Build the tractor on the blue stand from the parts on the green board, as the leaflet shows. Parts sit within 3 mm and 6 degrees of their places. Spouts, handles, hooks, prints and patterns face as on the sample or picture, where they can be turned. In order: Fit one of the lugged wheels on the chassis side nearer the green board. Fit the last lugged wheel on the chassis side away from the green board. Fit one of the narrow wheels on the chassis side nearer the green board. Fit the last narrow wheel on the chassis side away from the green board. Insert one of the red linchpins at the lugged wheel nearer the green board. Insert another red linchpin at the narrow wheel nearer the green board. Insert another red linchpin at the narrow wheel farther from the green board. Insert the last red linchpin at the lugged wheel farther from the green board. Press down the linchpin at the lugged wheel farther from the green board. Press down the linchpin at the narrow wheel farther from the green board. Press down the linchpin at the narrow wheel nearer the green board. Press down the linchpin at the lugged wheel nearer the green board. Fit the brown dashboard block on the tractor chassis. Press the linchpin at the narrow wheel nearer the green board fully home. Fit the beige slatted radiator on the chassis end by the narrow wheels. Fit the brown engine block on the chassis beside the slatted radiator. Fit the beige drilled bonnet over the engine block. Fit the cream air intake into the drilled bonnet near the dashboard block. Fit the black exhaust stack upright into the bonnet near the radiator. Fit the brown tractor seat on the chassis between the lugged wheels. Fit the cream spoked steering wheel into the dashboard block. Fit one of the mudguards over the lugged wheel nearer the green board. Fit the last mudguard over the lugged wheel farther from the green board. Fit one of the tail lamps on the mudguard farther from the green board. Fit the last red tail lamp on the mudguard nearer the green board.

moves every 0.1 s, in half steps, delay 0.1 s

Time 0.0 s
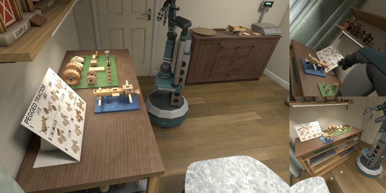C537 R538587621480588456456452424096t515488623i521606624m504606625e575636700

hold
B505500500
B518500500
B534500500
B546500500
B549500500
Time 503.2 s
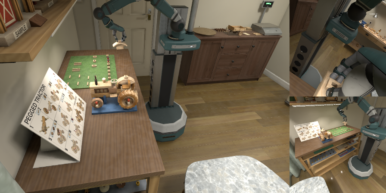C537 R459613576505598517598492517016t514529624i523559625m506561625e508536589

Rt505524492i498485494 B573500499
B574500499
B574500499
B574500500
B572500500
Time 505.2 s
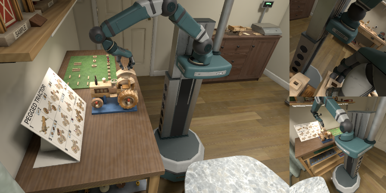C537 R479613472506598517598492517016t515529624i523559625m506561625e528536484

hold
R506516485504500502500
R510534472507502504500
R513552462512502504500
R513558462512502504500
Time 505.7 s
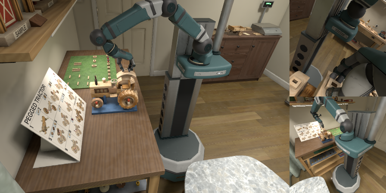C537 R480616469504598520598492516016t515529624i523559625m506561625e527537482

R509556478507502504500
R504546493
R500532500
R499524502
hold
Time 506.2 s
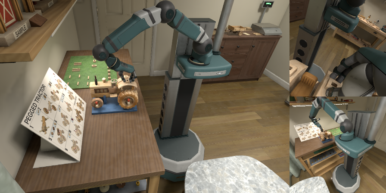C537 R482629464503597525599494514016t515529624i523559625m506561625e525542477

hold
hold
R500506500
R500514500502502501500
R502516501
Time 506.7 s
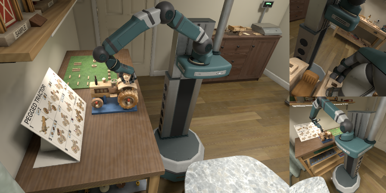C537 R482631464503597525599494514016t515529624i523559625m506561625e525543477

R502514501
R500508500
R500504500
hold
hold
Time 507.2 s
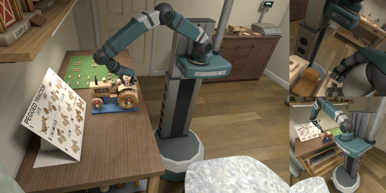C537 R482634464502597526599494513016t515529624i523559625m506560625e524544477

hold
R500508500t505533487i497480491m499488495
R499512502t506535485i497479490m499487494
R501516503
R501516503
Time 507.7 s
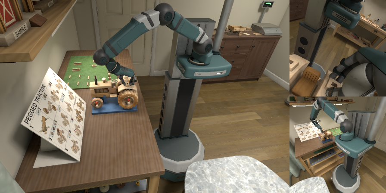C537 R482634464502597526599494513016t515529624i525559625m506560625e524545476

R499518502
R499520502500500500500
R502518501
R504522502t506533486i492490496m500483493
R502524501
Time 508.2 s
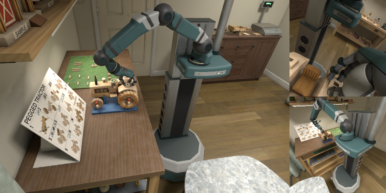C537 R481636465502597525599495513011t513531623i529553623m505562624e523545477

hold
R504526502
Ri495488494
R504516500
R504506500
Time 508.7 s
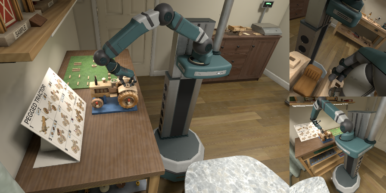C537 R481636465501597525599495513012t510532623i525554624m506562625e523545477

hold
R504506502
hold
hold
R502504505499500497500
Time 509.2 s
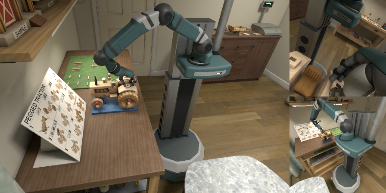C537 R481636465502597525599495513011t508532623i523554623m507562625e524545477

R500500509498500499500
R499498511498500499500
R499498511498500499500
hold
Ri498488495m499481491
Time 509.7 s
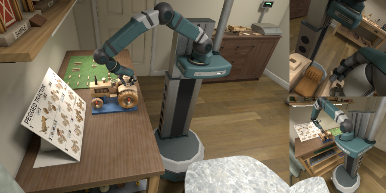C537 R481635466502597523599495514011t508533623i522554623m507563626e524544478

hold
R502500501500500500500
Rt510528488i498492497m498481491
Rt507519493i499496498m498487494
Rt502507498i500499499m499495498
Rt500499500i500501500m500501500
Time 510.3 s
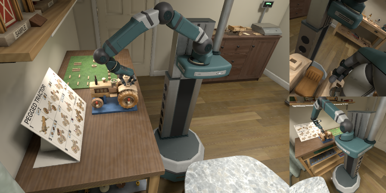C537 R481635466502597523599495514010t508533623i523551623m507564626e524544478

Rt500497500i500503500m501503500
Rt500495500i500505500m501504500
Rt504489501i501518502m500511499
R500500500t506490501i502522502m499507499
Rt505494501i500522501m498503499
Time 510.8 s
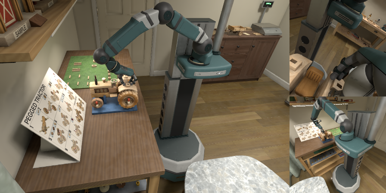C537 R481635467502597523599494514028t510524623i524563624m508572626e524544478

Rt503499501i500509501m499499500
Ri500499500
R500496500t501501500i500495500
R500480500i500496500
R500462500t501500500
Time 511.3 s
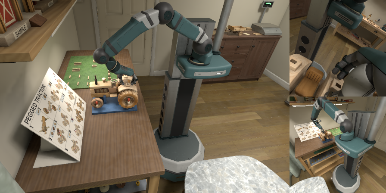C537 R481634467502597523599494514037t514521624i524574625m507573625e524544478

R500456500
R500460500
R500476500
R500490500
hold
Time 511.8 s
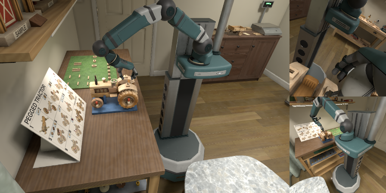C537 R481626467502597523599495514036t515521624i524573625m507573625e526540479

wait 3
Rt500505500i500495500m500495500
hold
Ri500495500m500495500
Rt500504500i500495500m500495500
Rt500504500i500495500m500495500
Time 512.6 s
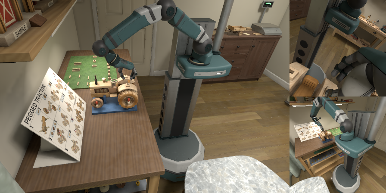C537 R481626467502597523599494514026t515526624i524567625m507567625e526540479

Rt500504500i500495500m500495500
Rt500504500i500495500m500495500
Rt500504500i500495500m500495500
Rt500504500i500495500m500495500
Rt500504500i500495500m500495500
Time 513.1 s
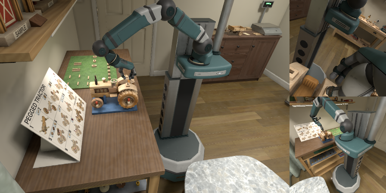C537 R481626467502597523599494514013t515532624i524560625m507560625e526540479

Rt500504500i500495500m500495500
Rt500505500i500495500m500494500
Rt500505500i500494500m500495500
Rt500505500
R500504500t500505500
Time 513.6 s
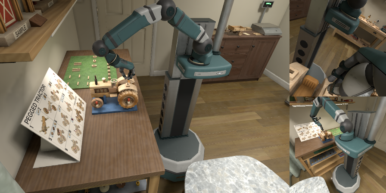C537 R481626467502597523599494514000t515538624i524552626m507552626e526540479

R500510500t500503499i499497499m499498499
R500516500t501515494i497492497m499492496
R499518502t503525488i496488494m498488493
R499518502t503521490i497490495m499490494
R499516502t502512495i499494497m500495497
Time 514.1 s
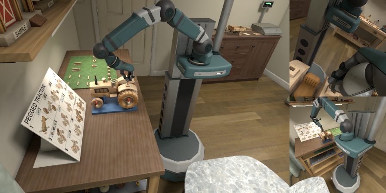C537 R481629467502597523599494514000t514545623i523549625m504547624e525541479

R500516500t501502500i500497499m502500500
R500516500t499498500i500499499m500502501
R500514500i499499500
R500512500
R502514501t501513495i497492497m499495498
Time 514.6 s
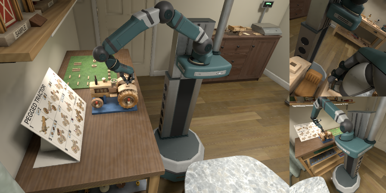C537 R481633467502597523599494514000t516543623i524551626m506548624e524543479

R500516500t503527487i495485493m499489494
R500520500t504533481i494481490m499485491
R500520500t504530483i495478490m499485491
R501520503t504530482i497478489m499486491
R498520504t504528483i493478489m498486491
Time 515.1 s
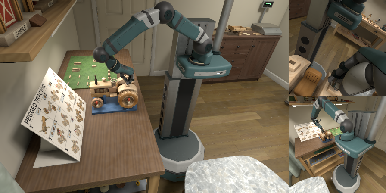C537 R481633466502597523599495514000t516550621i525551626m506545622e524543478

R498516504i493479490
R499510502
R499500502
R499490502m498488492
R499486502
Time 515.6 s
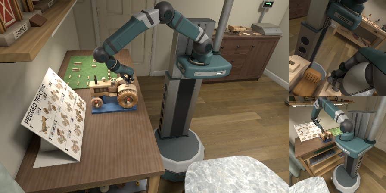C537 R481633467502597523599494514000t516550621i525551626m505541620e524543478

Rt504524485i494483491m500496497
Rt504524486
Rt505526484i494483491m499495497
hold
R497502501
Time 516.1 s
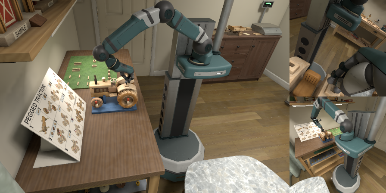C537 R481632467502597523599494514000t515552620i524548625m505539619e524542479

R494508503500502500500
R491512504t504519489i495487493m500498498
R495514502t502512493i497491496m499501501
R500512500t500504497i498495498m499504503
R500512500t499495501i499499500m499506505
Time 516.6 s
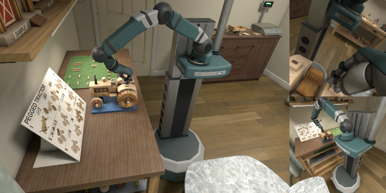C537 R479634468503597523599494513000t515555619i525547624m505540619e523544479

R500514500t501506497i497494498m499502503
R500518500t503518489i495486493m499496498
R501520498t504522486i494484491m499495497
R501522498t505520487i496483491
R501522498i497483491
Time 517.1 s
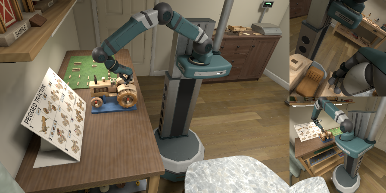C537 R479635468502597523599495513000t514555617i522548624m505538617e523544479

Rt505520488
hold
R501512498
R503506499
R503502499
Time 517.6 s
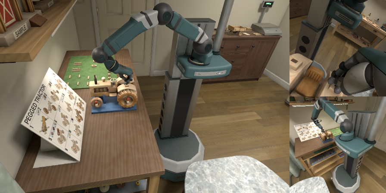C537 R479635468502597523599495513000t515556618i523547624m505538617e523545479

R503494499
R501486498
R501484498
hold
hold
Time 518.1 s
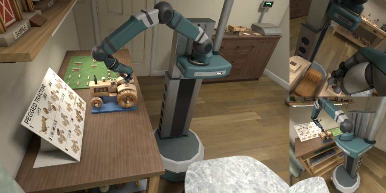C537 R479632468502597523599494513000t515556618i523547624m505539619e523543479

hold
R501506503
R500512504500502500500
R500514504t504514492i497488494m499498498
R499514502t503507497i498491497m499502500
R500514500t503500501i501494499m500506503
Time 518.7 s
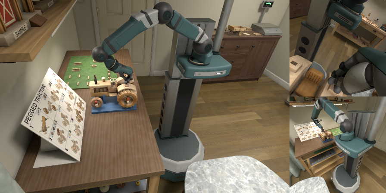C537 R479634468503597523599494512000t514555618i521548624m505538618e523544479

R500518500t505502500
R500520500t505513492i495486493m499499499
R500522500t505519487i493483491m499495497
R501526498t504518488m499496498
R501526498t504519488m500497500
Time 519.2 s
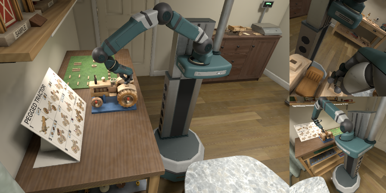C537 R479635468503597523599494512000t516556618i524549625m505539617e522545479

R501526498m500497500
Rm500497500
R501520498t504517489
R501514498
R501508498
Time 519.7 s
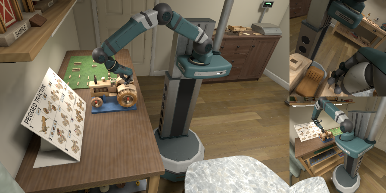C537 R479635469503597523599494512000t515558617i523547624m505537616e522545479

R501504498
R501498498
R501494498
R501488498
R500484500m499496498
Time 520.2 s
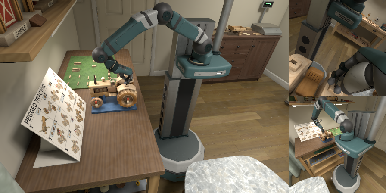C537 R479635468503597523599494512000t515558617i523546624m505538618e523544479

R500488500
hold
hold
hold
R500472500t503515491i496487493m499499498
R498446499503504504500t502509496i498491494m500502500
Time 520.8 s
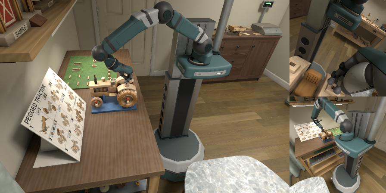C537 R479633468503597523599494512000t515557617i523547624m505537618e523543480

R495436502510518516500t501502500i499495496m500506502
R489444503518534530500t500494504i499500498m500509504
R484466505521548538500t499486507i500504500m499511505
R482488504521554542500t499484507i501504501m499510505
R480500503519558542500
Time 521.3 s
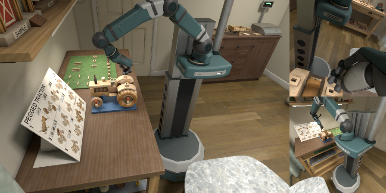C537 R477619469491594534599513490000t516557619i524547622m505543619e529535482

R479500505515560540500t499485505m500507503
R478502507512560538500i501502501
R478502507509562539500t498485504i502502501
R477500506506564537500
R477500506503564533500t497485504i502502501m499506503
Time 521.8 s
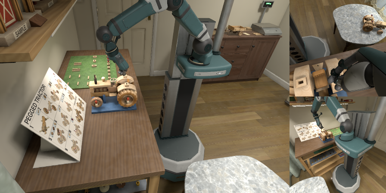C537 R471619471483583554569549447000t516556619i526548623m505545620e534529485

R478500507501566532500
R477502509497566532500
R477500509495566531500
R477498509491566529500i501502501
R476498508490568528500t497489504
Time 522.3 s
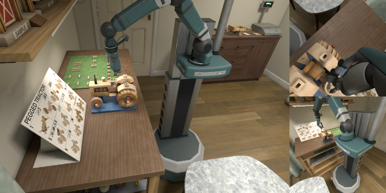C537 R465619473495579561512561421000t516552620i527549623m504546620e538524489

R477498509485566528500i502502501
R477498509483566527500
R478498511480566526500i501502501
R478498511478564525500t497490503
R478498511475564525500
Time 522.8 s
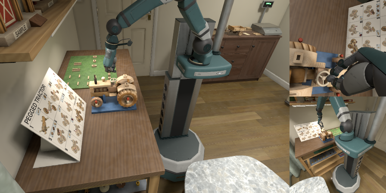C537 R460619475509587548450545426000t516550621i528550624m504547621e542520494

R480498512471564525500
R482498513469562524500
R482498513467558524500t497492502
R482498513466554521500m499505502
R487500511471544516500
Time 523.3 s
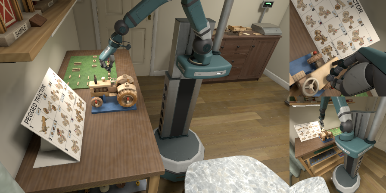C537 R454619477508598517409514460000t516548621i528551624m504547621e548516498

R491500509477530513500i499499499
R495500504489516508500i499499500
R499500502496506503500t499503498i498497499m500498499
Rt500498502i499501501m501504502
Rt500497502
